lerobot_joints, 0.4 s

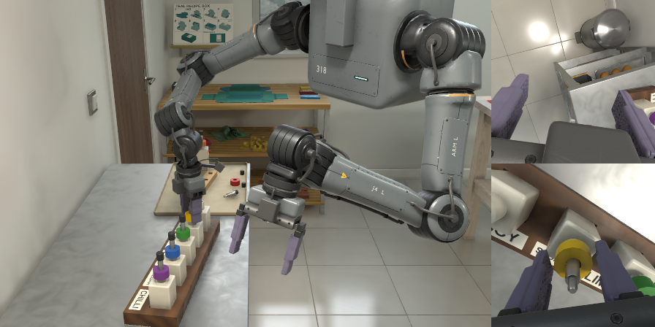R joints 47 55 -75 107 -76 -28 137, 368 -278 985, 0 0 -100, 2 100 0, 48. L joints 13 17 -24 118 40 -109 19, 490 220 1142, 33 1 -94, 50 -85 17, 94. Torso joints 640. Camera 967 874 1640, -52 -77 -36, -82 57 -1
{"right_j1.pos": 47.3, "right_j2.pos": 54.7, "right_j3.pos": -75.2, "right_j4.pos": 107.2, "right_j5.pos": -75.8, "right_j6.pos": -28.3, "right_j7.pos": 137.0, "right_grip.pos": 51, "left_j1.pos": 12.9, "left_j2.pos": 17.3, "left_j3.pos": -23.8, "left_j4.pos": 118.0, "left_j5.pos": 40.4, "left_j6.pos": -109.5, "left_j7.pos": 19.2, "left_grip.pos": 100, "t1.pos": 639.7}

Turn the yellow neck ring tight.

{"right_j1.pos": 49.4, "right_j2.pos": 55.0, "right_j3.pos": -77.8, "right_j4.pos": 107.3, "right_j5.pos": -74.7, "right_j6.pos": -27.2, "right_j7.pos": 98.9, "right_grip.pos": 51, "left_j1.pos": 12.9, "left_j2.pos": 17.3, "left_j3.pos": -23.8, "left_j4.pos": 118.0, "left_j5.pos": 40.4, "left_j6.pos": -109.5, "left_j7.pos": 19.2, "left_grip.pos": 100, "t1.pos": 639.5}
